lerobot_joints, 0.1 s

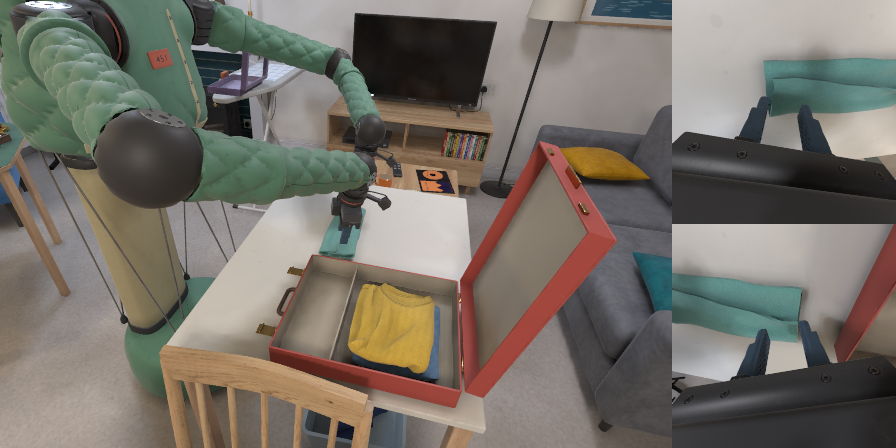R joints 85 41 -111 109 90 -64 47, 665 -118 75, -15 14 -98, 31 -93 -18, 38. L joints 67 42 -89 110 79 -76 56, 656 98 73, -13 -17 -98, -17 -97 19, 38. Torso joints 756. Base. Camera 815 -924 668, -17 81 -57, 97 23 3
{"right_j1.pos": 84.9, "right_j2.pos": 40.9, "right_j3.pos": -110.7, "right_j4.pos": 108.5, "right_j5.pos": 89.7, "right_j6.pos": -64.4, "right_j7.pos": 46.9, "right_grip.pos": 35, "left_j1.pos": 67.2, "left_j2.pos": 42.4, "left_j3.pos": -88.8, "left_j4.pos": 110.0, "left_j5.pos": 79.5, "left_j6.pos": -76.2, "left_j7.pos": 56.0, "left_grip.pos": 34, "t1.pos": 756.0, "forward.pos": 0.0, "left.pos": 0.0, "turn_left.pos": 0.0}

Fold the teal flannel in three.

{"right_j1.pos": 84.8, "right_j2.pos": 41.5, "right_j3.pos": -111.1, "right_j4.pos": 110.4, "right_j5.pos": 85.1, "right_j6.pos": -62.9, "right_j7.pos": 55.8, "right_grip.pos": 35, "left_j1.pos": 66.7, "left_j2.pos": 42.9, "left_j3.pos": -89.0, "left_j4.pos": 111.9, "left_j5.pos": 75.3, "left_j6.pos": -75.7, "left_j7.pos": 63.9, "left_grip.pos": 34, "t1.pos": 756.0, "forward.pos": 0.0, "left.pos": 0.0, "turn_left.pos": 0.0}
